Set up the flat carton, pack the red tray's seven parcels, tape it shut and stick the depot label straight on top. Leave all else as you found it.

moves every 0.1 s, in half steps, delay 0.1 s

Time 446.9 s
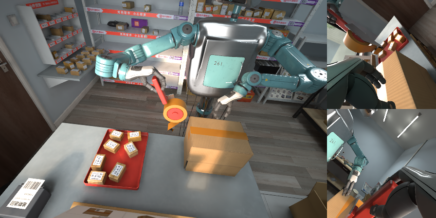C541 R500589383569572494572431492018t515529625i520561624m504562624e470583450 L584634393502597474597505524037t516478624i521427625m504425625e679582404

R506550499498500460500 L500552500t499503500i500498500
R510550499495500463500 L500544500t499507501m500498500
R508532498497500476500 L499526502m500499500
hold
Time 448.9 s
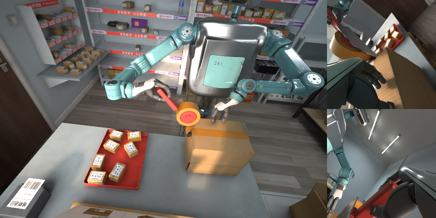C541 R509595382581559493558419493018t514528625i520561624m505563625e474593451 L583641393503596473597504524041t515481624i521425626m504426625e677586406

R491456499504500534500 L509502501t510506501i500496500m500496500
R481446500504500534500 L512486501t508507501
R482442502504500534500 L513458499t504508501e516470494
R488444504504500534500 L510428499t496502500
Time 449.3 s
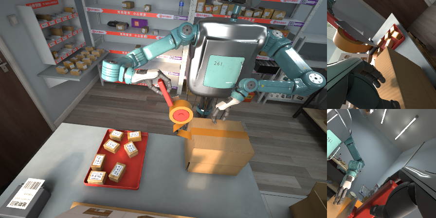C541 R506586382562578495578438490018t515529625i520561624m505563625e469583449 L585637393502597474597504524051t523487625i521421626m504422625e680583405

R494452501503500535500 L504406501t493498499
R500462500503500531500 L502400501t493497499
R501476498502500518500 L500436500
L500478500t498499500
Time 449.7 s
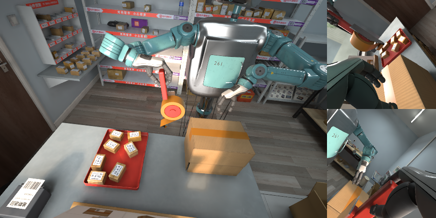C541 R504579383544590497589456489018t515529625i520561624m505563625e469576446 L586620393501597474597505524049t517485624i521421626m504422625e681574403

R502498501498500499500
hold
hold
hold
